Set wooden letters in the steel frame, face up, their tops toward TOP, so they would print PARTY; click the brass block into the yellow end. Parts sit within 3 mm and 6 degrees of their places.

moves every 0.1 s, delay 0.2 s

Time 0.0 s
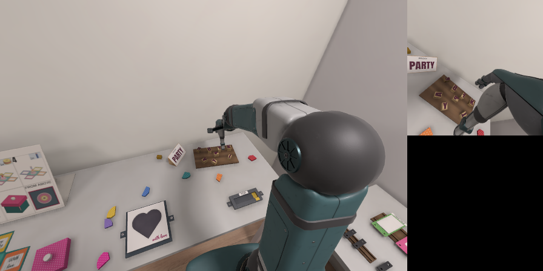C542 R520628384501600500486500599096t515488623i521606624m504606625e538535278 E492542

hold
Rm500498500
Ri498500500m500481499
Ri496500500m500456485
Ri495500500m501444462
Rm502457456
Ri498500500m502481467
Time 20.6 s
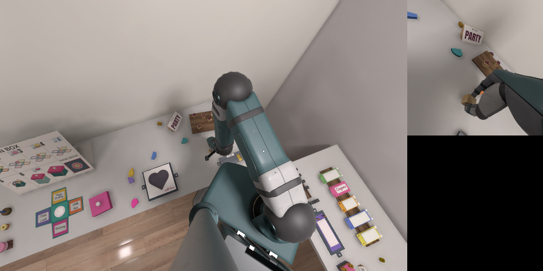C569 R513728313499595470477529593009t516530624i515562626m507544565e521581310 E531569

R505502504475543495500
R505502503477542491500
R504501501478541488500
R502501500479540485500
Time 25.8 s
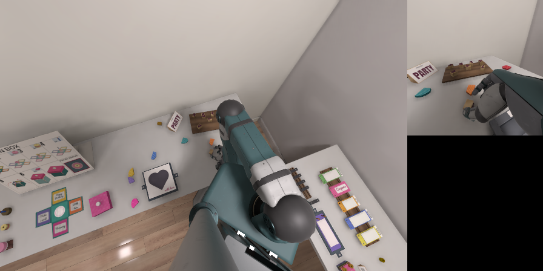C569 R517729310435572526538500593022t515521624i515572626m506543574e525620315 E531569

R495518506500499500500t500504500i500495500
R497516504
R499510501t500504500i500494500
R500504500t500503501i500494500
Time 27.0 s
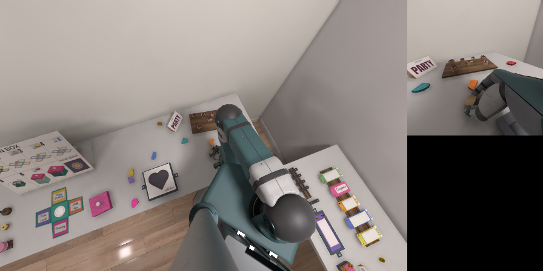C569 R514737313435572526537500593013t515526624i515564625m506544571e524625313 E531569

R500482500498500500500m500500497
R500480500495502500500
R500486502485506501500m500500497
R500494503474510502500
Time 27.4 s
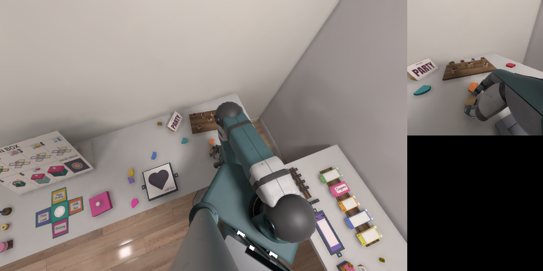C569 R514732313435572524537502593013t515526624i515564625m507544568e523618315 E531569

R500498504464516501500
R500499504457520499500m500500497
R501499505455524495500
R501498505456525491500
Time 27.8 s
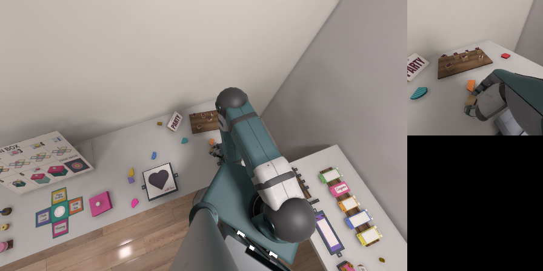C569 R514730313436577505552538577013t515526624i515565625m507544566e523594314 E531569

R500498505457525488500m500501499
R500499505459525484500
R499499505461525480500
R497499505462524476500
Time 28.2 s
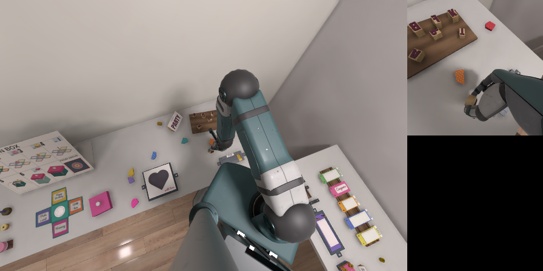C569 R514729314444580479577560521013t515526624i515565625m507544563e524582312 E531569

R496500504464521473500
R496502504468518472500
R498507504477512477500
R499512502485507484500
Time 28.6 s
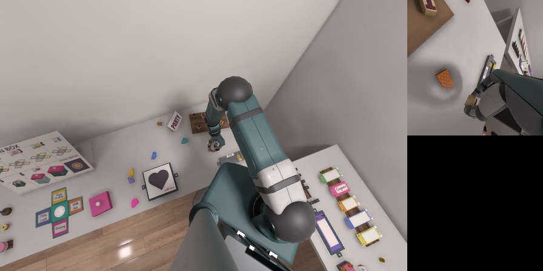C569 R514729315461579453591525468013t515526624i515565625m507545563e521600314 E531569

R500519500493503492500
R500523499t501507499i501493498
R501518500500500500500t500502500i500498500
R501509500t500499500i500501500
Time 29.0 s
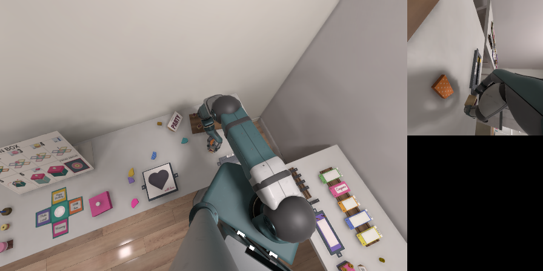C569 R514734315472576441590500457013t515526624i515565625m507545563e520617313 E531569

R500503500500500500500t500497500i500503500
R500500500t500495500i500505500
Rt500492500i500510500m500499505
Rt500496500i500507500m500498507
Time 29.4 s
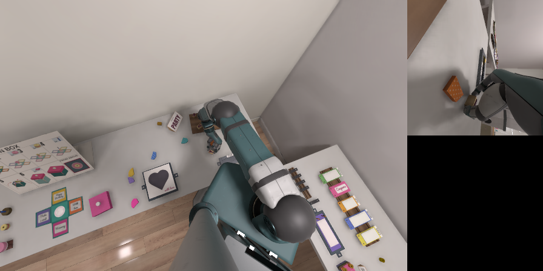C569 R514738315472576441590500457017t515524624i515567625m507545563e520620313 E531569

Rm500499509
hold
R500499500m500501504
R500495500
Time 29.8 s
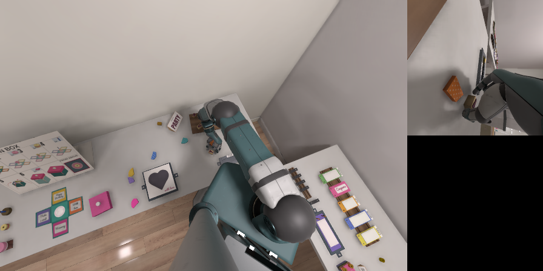C569 R514738315472576441590500457025t515519624i515574626m507543571e520620313 E531569

R500489500m500500502
R500480500501500501500
R500475499502498503500t500505500i500495500
R501481498507495511500t500504500i500496500
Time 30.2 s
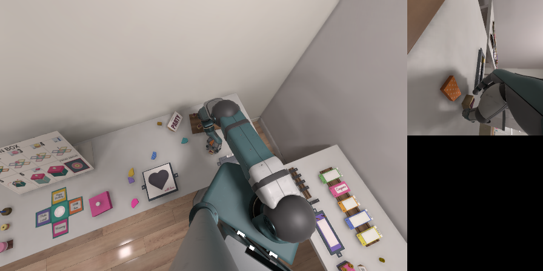C569 R514735315472576441590500457025t515519624i515574626m507544574e520615314 E531569

R501491496513490518500t500504500i500496500
R501497495519484525500t500503499i500496499m500500499
R502499495524478528500t500501500i500499500m499500500
R501499495528474528500t500502500i500496500m500500499
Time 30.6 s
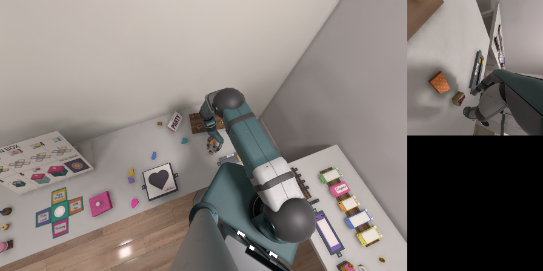C569 R514729314463577448592523468019t515523624i515570626m507543574e521596314 E531569

R501499495530472525500t500505499i500493499m500500497
R500499494532470521500t500500501i500501500m500500501
R499500494533470517500m500500501
R499499495534470513500t500497501
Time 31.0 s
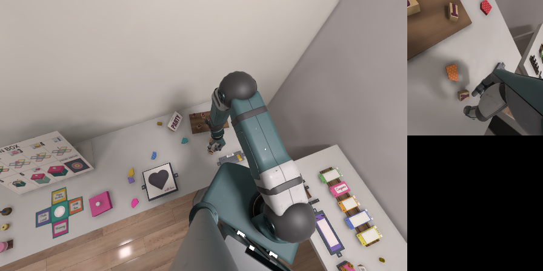C569 R514728313450578462578559519013t515527624i516565625m507543572e524582312 E531569

R500499495534471509500
R500500495528478505500
R499502496519485502500
R499503498510492501500
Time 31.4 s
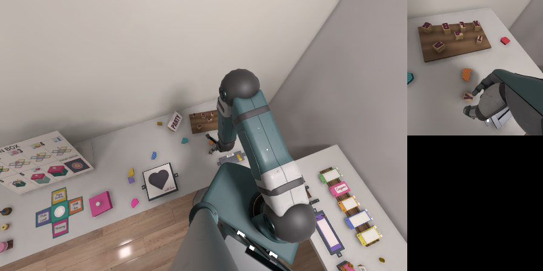C569 R514728311450584479548547574017t515524625i516570625m506543574e524585313 E531569

R499503500504498501500
hold
hold
R500500500500500500500
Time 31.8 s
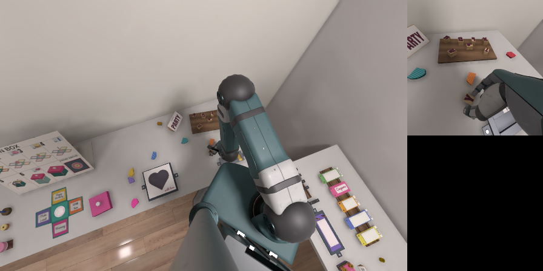C569 R514729311450586485540538584017t515524625i516570625m506543574e523589313 E531569

hold
R500500500501500500500
R500503501505501503500
R500507501509503505500
R500514502510503506500
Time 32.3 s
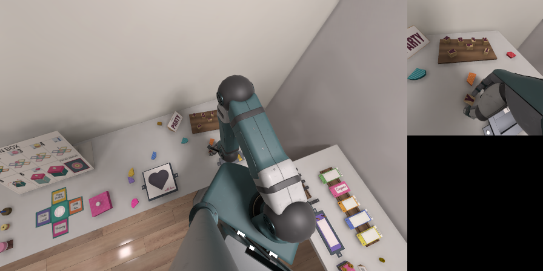C569 R514730311449585488540536584017t515524625i516570625m506543574e523591314 E531569

R500519503510503506500t500507500i500495500
R501516502507502504500
R501510500
R501505500t500505500i500495500
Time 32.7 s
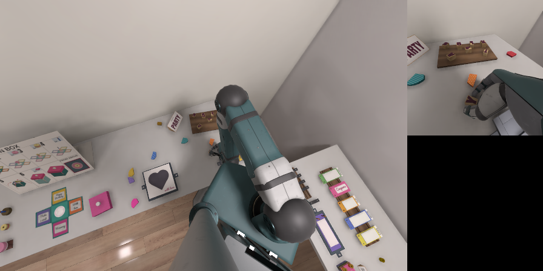C569 R514736313443582501541528587011t515529625i516566625m507543574e523604315 E531569

Rt499500500i500495500
Rt500503499i500497499
Rt501508498i501494498m500500498
Rt501513496i501492497m500500497
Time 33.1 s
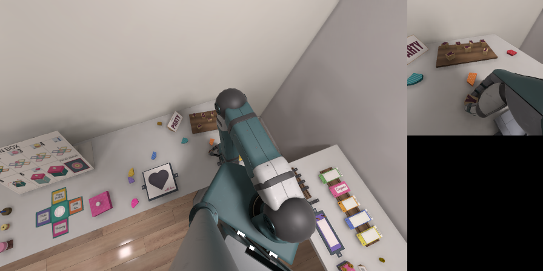C569 R514737313442582501541527587009t515529625i516563626m507543574e523606315 E531569

Rt501511497m500500497
R500498500t501511497i501490497m500500497
R500493500m500500497
R500486500m500500497
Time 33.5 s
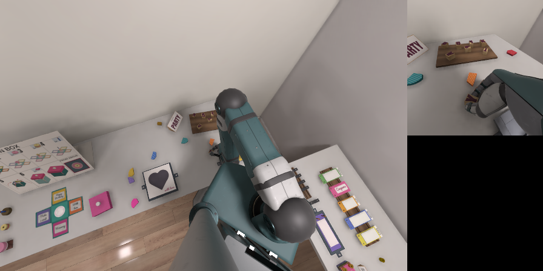C569 R514737313443582501541527587006t516532624i515563625m507544571e523605315 E531569

R502475498499502501500m500500497
R506466496499505502500
R518472488496515507500t500510497m500500497
R530485480494526512500
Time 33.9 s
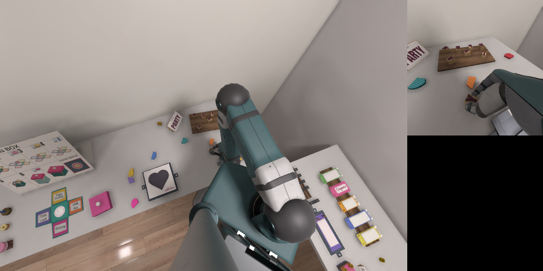C569 R515727312442581503543529585006t516532624i515563625m507544567e524596315 E531569

R540496473492536516500m500500497
R543502470492540517500
R537509473494534514500
R527514480496525510500m500501499
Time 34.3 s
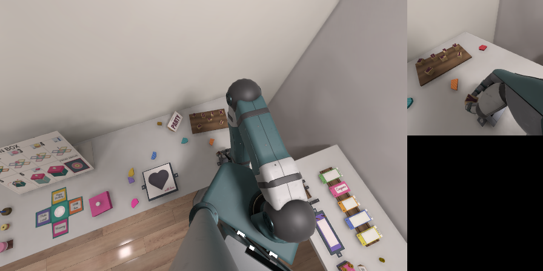C569 R529723303432569525569548554006t515532624i515563625m507544564e534601318 E531569

R515513490498515506500
R506510497
hold
hold
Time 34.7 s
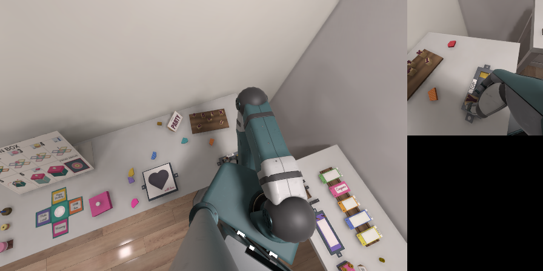C569 R537728298434564539575557535007t515532624i515563625m507545563e541611320 E531569

hold
R501502500
R500505500499501500500
R500510500
R500513500500501501500
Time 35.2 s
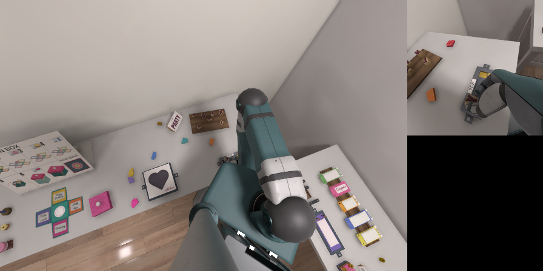C569 R537729298434564539575557535007t515532624i515563625m507545563e541612320 E531569

R501511500
R501507500
R501503499
R501502499499500500500
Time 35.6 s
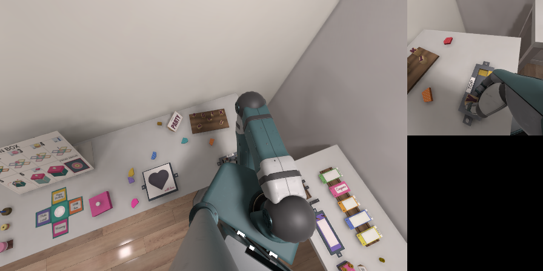C569 R537733298434563540575557533007t515532624i515563625m507545563e541617320 E531569

R500502501494500499500
R499503503489500498500t500507498i501492498
R499503502491500499500t500502499i500497499
R498502501t500499500i500501500
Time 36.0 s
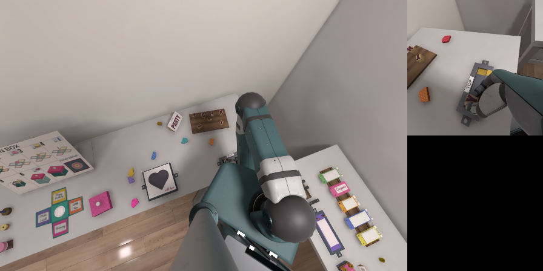C569 R537735298434566536575558530007t515532624i515563625m507545563e541613320 E531569

R498500500t500497500i500503500
R498498499500499500500t500495500i500505500
R498498499t500492500i500506500m500500502
R499498499500499500500t500494500i500504500m500500506
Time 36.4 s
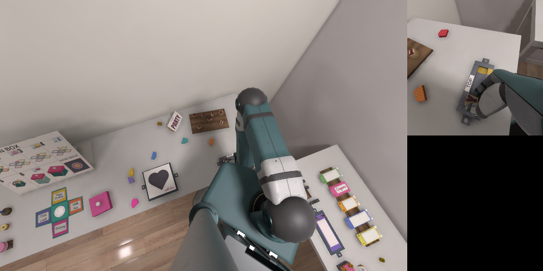C569 R536735298434568532576560527010t515530624i515566625m507545563e540611320 E531569

Rt500497500i500501500m499500507
R500499500m499500506
Rm500499505
Rm500499504
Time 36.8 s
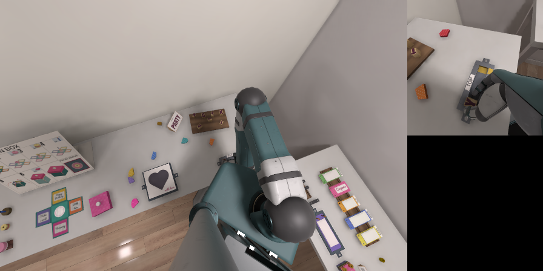C569 R536735298434568532575560528019t515524624i515570625m506544569e540610320 E531569

hold
R500496500m500500502
R500489500
R501476501
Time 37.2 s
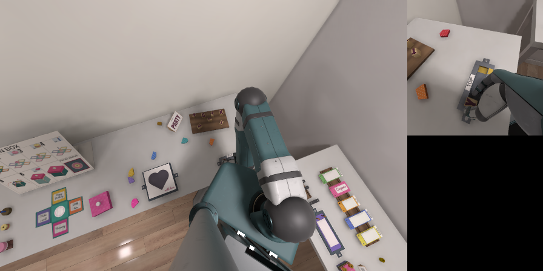C569 R536734298434568532575560528018t515524624i515570625m506543573e540610320 E531569

R501466505501498499500t500497500i500502500
R500467516503493496500
R498473530504487493500
R496484546506480489500
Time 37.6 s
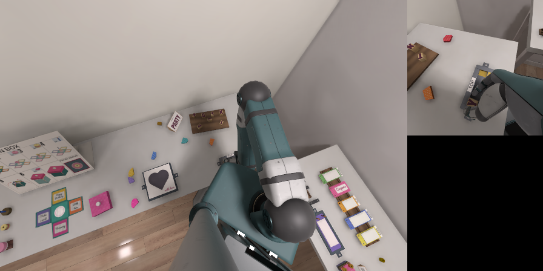C569 R536724300435569531576558530019t515523624i515571625m506543574e541596319 E531569

R496493557508474486500
R495498562509470483500
R495498564510469482500
R495498563510469481500
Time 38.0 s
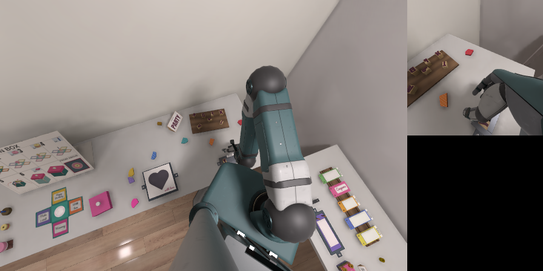C569 R535718319439578518570541558022t515521624i515572625m506543574e544582317 E531569

R495498562509470480500
R495502560509471480500
R495506556509473481500
R496514542507479485500
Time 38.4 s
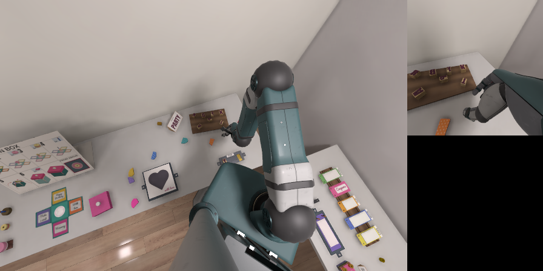C569 R533718345458590506545515588022t515521624i515572625m506543574e545580316 E531569

R497519527505486490500
R499517513503493495500
R500511504
hold
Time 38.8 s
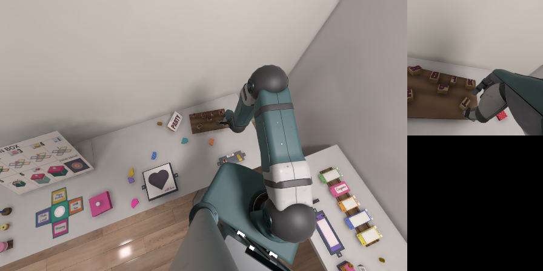C569 R532725361474597505521501598022t515521624i515572625m506543574e544588318 E531569

hold
hold
R500503501
R499507503
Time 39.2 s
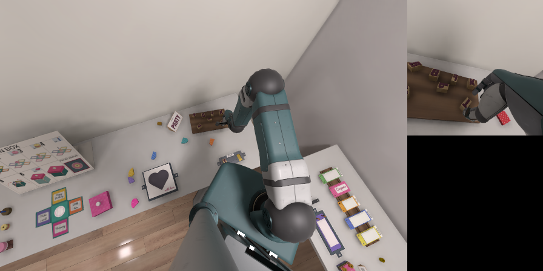C569 R532726361475597505520500598022t515521624i515572625m506543574e544589319 E531569

R498514503
R498518503t501505500i500495500
R499516502
R500510501t500505500
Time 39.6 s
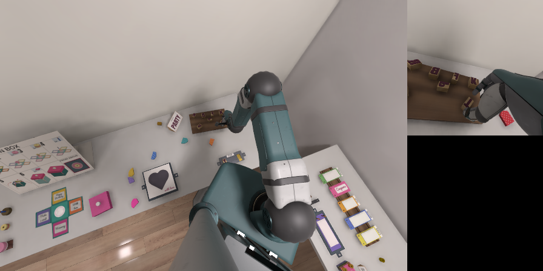C569 R531732362475597505520500598021t515522624i515571625m506543574e543594319 E531569

Rt500504500i500495500
R501501499t500504500i500495500
Rt500501500i500498500
Rt500504499i500495499m500500498
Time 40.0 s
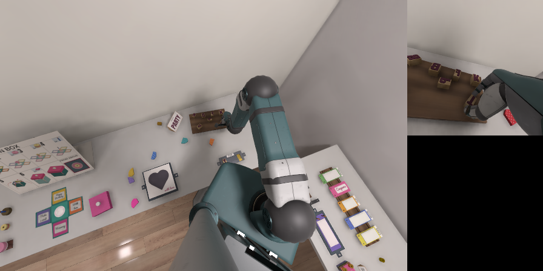C569 R531734363475597505520500598014t515526624i515567626m506543574e543597320 E531569

Rt500508498i501491497m500500497
Rt501510497m500500497
R500499500t501511497i502489497m500500497
R500495500m500500497
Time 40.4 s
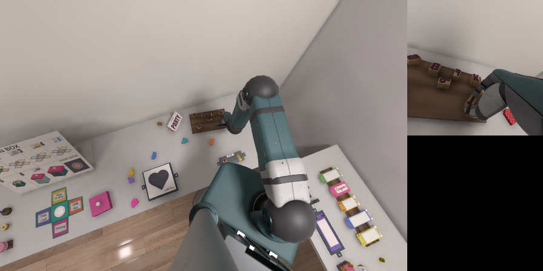C569 R531734363475597505520500598013t515527624i515565625m507543572e543597320 E531569

R500489500m500500497
R500476499499501501500m500500497
R501465497498503502500
R503466491494509506500m500500497
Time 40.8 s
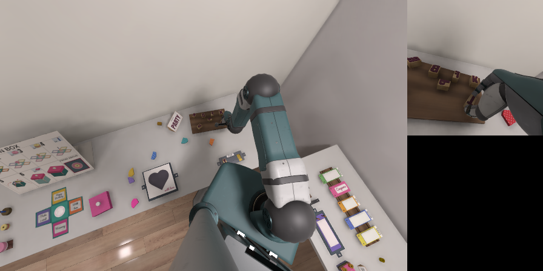C569 R531729362474597505521500598012t515527624i516566625m507544568e544592319 E531569

R505475483489517510500
R507487474483526515500m500500497
R508496468479533517500
R509500464478538516500
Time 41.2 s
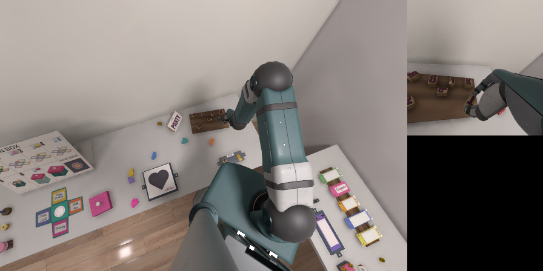C569 R532718355462592499541519589012t515527624i516566625m507544565e545579316 E531569

R509501462478539514500t501510498m500501498
R508502461478540511500
R507501462478540508500
R507501461478540505500
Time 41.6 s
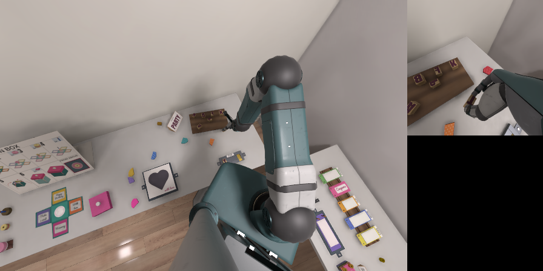C569 R535718340442582499573552545013t515527624i516566625m507544563e547574314 E531569

R506500461478540502500
R505500461479540499500
R504499461479539495500
R503499462479537492500
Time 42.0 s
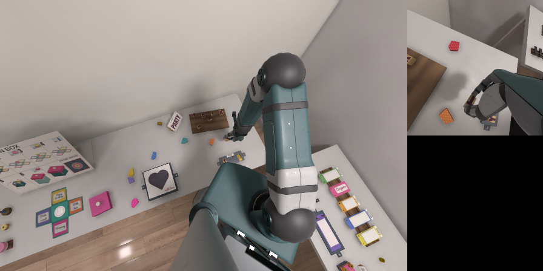C569 R538718324441581509578559481013t515527624i516565625m507545562e546571313 E531569

R503500463480536489500
R502504463481534486500
R501509466483530484500
R500517475487522486500
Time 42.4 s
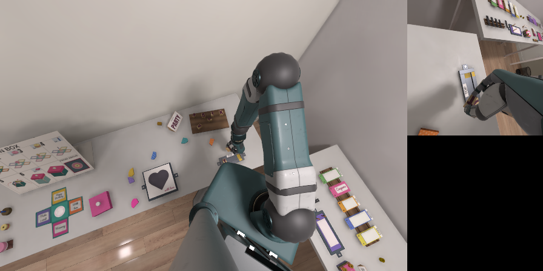C569 R540719309461591512561536429013t515527624i516565625m507545562e541572312 E531569

R501522483492515490500
R501519492496507495500
R501512497498502498500
hold
